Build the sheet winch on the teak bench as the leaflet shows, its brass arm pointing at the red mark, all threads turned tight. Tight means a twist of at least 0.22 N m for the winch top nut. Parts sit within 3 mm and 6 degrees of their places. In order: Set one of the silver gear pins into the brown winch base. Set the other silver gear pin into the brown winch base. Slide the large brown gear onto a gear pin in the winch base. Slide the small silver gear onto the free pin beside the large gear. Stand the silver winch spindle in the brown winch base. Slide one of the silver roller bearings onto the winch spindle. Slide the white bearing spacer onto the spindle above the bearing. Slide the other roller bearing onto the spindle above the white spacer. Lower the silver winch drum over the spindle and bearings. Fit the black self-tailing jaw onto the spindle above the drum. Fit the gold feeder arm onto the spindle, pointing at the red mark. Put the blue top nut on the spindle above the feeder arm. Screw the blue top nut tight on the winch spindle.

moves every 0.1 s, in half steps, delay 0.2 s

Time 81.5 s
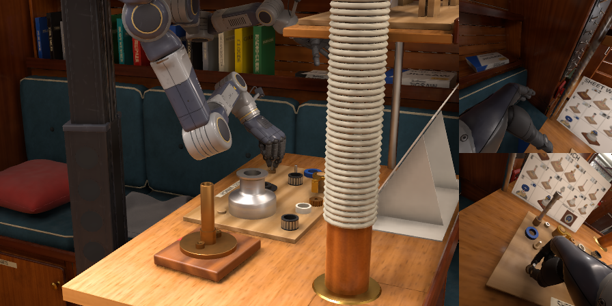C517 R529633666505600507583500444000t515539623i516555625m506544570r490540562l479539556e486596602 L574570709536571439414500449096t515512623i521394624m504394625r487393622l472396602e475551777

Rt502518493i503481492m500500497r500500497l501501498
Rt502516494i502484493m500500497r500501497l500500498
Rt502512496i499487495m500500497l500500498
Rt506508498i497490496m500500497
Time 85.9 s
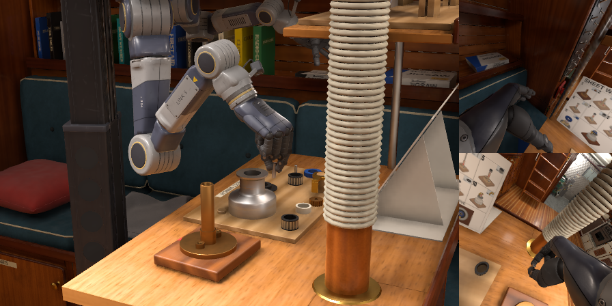C517 R518594543504600506583500444000t516538624i516556625m507545563r490543556l478542551e458601587 L574570709536571439414500449096t515512623i521394624m504394625r487393622l472396602e475551777

R387492461t501510497i502490496
R392516479t501507498i500492497
R405544488
R430576498t501507498i500493498
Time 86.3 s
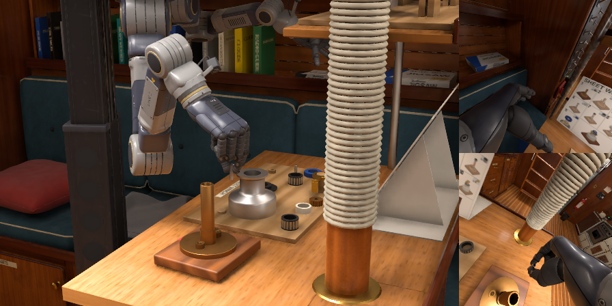C517 R495593533505600506583499444000t516538624i517556625m507545563r490543556l478542551e455601587 L574569708536571439414500449096t515512623i521394624m504394625r487393622l472396602e475551777

R454596505t501506498i501494498
R477594509m500500501l501500501
R491578513t501504498i501495498m500500502r500499501l501499501
R497558510500500500500t501504499i501496499m500499503r500499502l501499502
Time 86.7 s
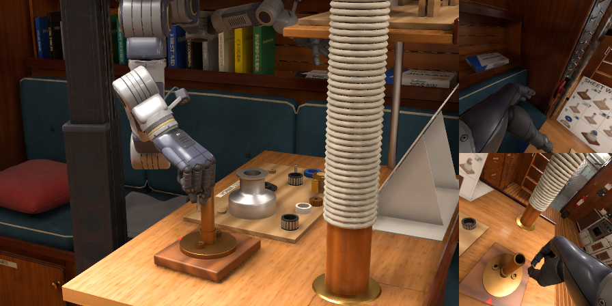C517 R484612534505600507583500444000t516537624i516556625m507545563r490543556l478542551e454603605 L574570709536571439414500449096t515512623i521394624m504394625r487393622l472396602e475551777

R500542506t501506498i501494498
R500528504t501511497i502490497
R500518504t501513496i502487495m500500499r500500499l500500499
R500510502m500501498r500501498l500501499
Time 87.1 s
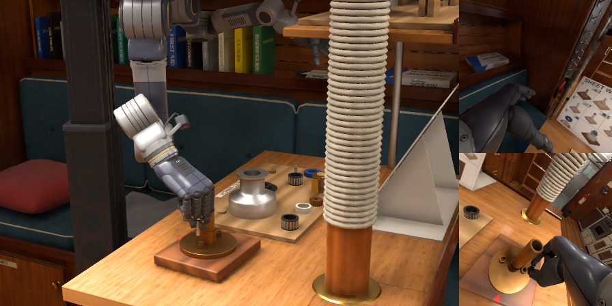C517 R484622535505600507583500444000t516537624i517556625m507544566r490542558l478541553e455602613 L574570709536571439414500449096t515512623i521394624m504394625r487393622l472396602e475551777

Rt501510497i501489496
Rt501508497i501492497m500501498l500501499
Rt501506498i501494498
Rt500505498i501495498m500499500l501500500
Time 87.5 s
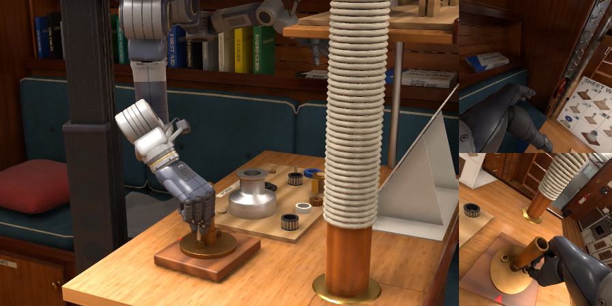C517 R485623536505600507583500444000t516537624i516555625m507545564r490543557l478542552e455602614 L574570709536571439414500449096t515512623i521394624m504394625r487393622l472396602e475551777

Rt500505499m500499502r500499501l501499501
Rt500506498i501494498
R498500498502500500500t501510497i501491497m500500501
Rt501512496i501489496m500500499r500501499
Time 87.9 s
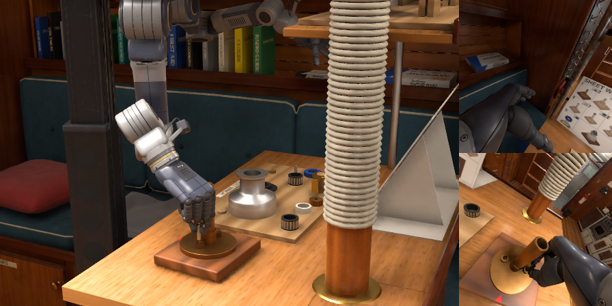C517 R485623536505600507583500444000t516537624i516556625m507544565r490542557l478541552e455602614 L574570709536571439414500449096t515512623i521394624m504394625r487393622l472396602e475551777

R500504498i502489496l500501499
R500506498t501510497m500501498
R498506500i502490497
R498506500t501509497r500500499
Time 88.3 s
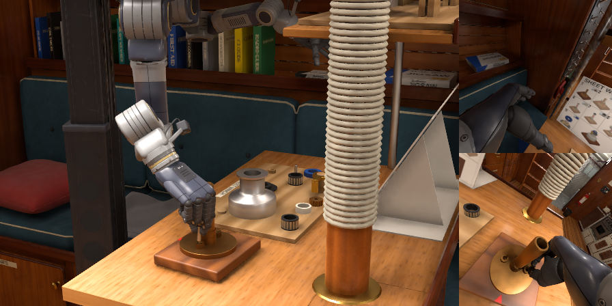C517 R485624535505600507583500444000t516538624i516556625m507545564r490543557l478542551e455602614 L574570709536571439414500449096t515512623i521394624m504394625r487393622l472396602e475551777

R498506500i501491497
R498506500t501506498i501493497
R498508498t500504499i500495498m500499501r500500501
R498510498t500503499i500496499m500499503r500499502l501499502
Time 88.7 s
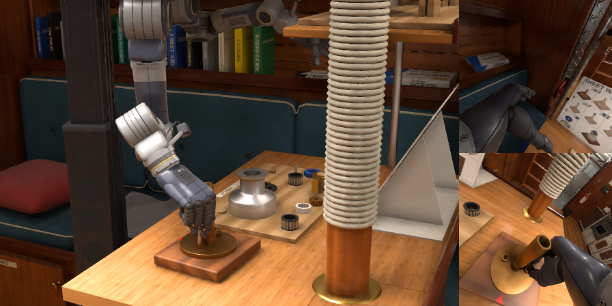C517 R485625536505600507583500444000t516537624i517556625m507545563r490543556l478542551e455602614 L574570709536571439414500449096t515512623i521394624m504394625r487393622l472396602e475551777

R498508500t500506498i500495498r500499503
R498506500t501507498i501493498r500499501
Rt501506498i501494498
Rt501507498i501493498
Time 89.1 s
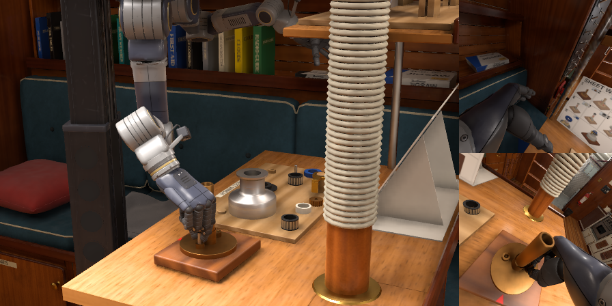C517 R485627536505600507583500444000t516537624i516556625m507544565r490542558l479541553e455602615 L574570709536571439414500449096t515512623i521394624m504394625r487393622l472396602e475551777

Rm500500499l500500499
Rr500501499
Rt501504499i501495499
Rt500501500i500498500m500500501r500500501l500500501
Rt500499500i500501500m500500501r500499501
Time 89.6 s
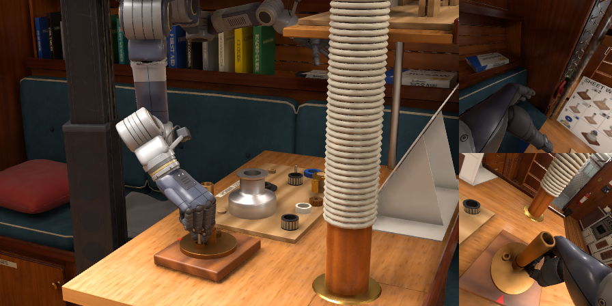C517 R485627536505600507583500444000t516537624i516556626m507544565r490543557l478541552e455602615 L574570709536571439414500449096t515512623i521394624m504394625r487393622l472396602e475551777

Rt500498500i500502500
Rt500497499i500504499
Rt500496500i499505500
Rm500500502r500500501l501500501
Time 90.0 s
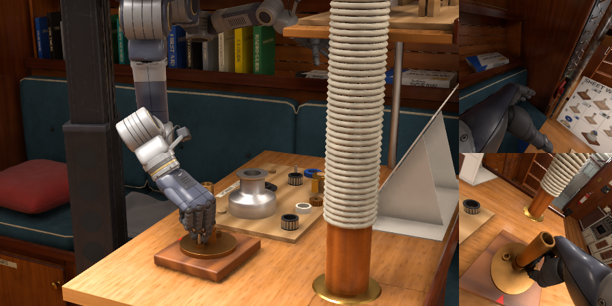C517 R485627536505600507583500444001t516535624i516558626m507544566r490542559l478541553e455602615 L574570709536571439414500449096t515512623i521394624m504394625r487393622l472396602e475551777

Rm500501503r500500503l500500502
Rm499501504r500500504
Ri500501500m499501503
R498498500l500500502
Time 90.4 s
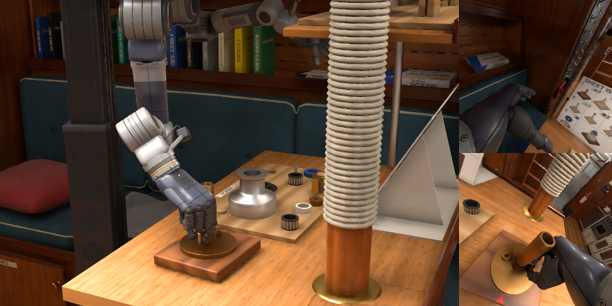C517 R485627536505600507583500444007t516532624i515562626m507545568r490542561l478541555e455602615 L574570709536571439414500449096t515512623i521394624m504394625r487393622l472396602e475551777

Rm500500502r500500502
Rm500500502l501498503
Rr500500502l501498503
R498500498m500500501
Rm500499501r500499501
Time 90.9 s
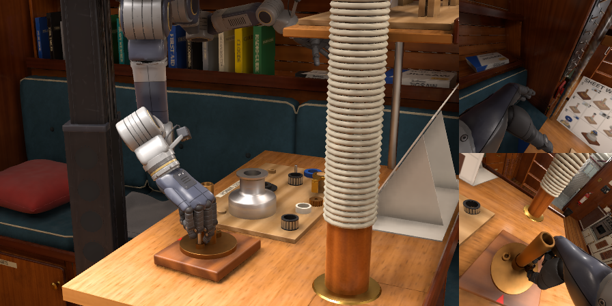C517 R485627536505600507583500444008t516531624i515563626m506545571r490541564l478540558e455602615 L574570709536571439414500449096t515512623i521394624m504394625r487393622l472396602e475551777

hold
R498496498t500498500i500501500m500499501r500499501
R491474487500496500500m500499501
R488452473502492498500
R502438466504482498500m500500501
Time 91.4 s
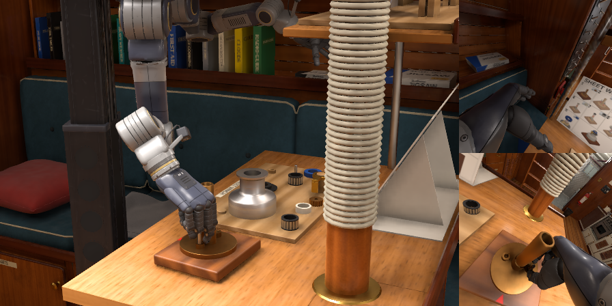C517 R485626535505600508583500445008t516531624i515563626m506544573r490540566l479539559e455602613 L574570709536571439414500449096t515512623i521394624m504394625r487393622l472396602e475551777

R520438465506472498500m500500501
R549456475508460498500
R576482491510452497500
R595504506510448497500
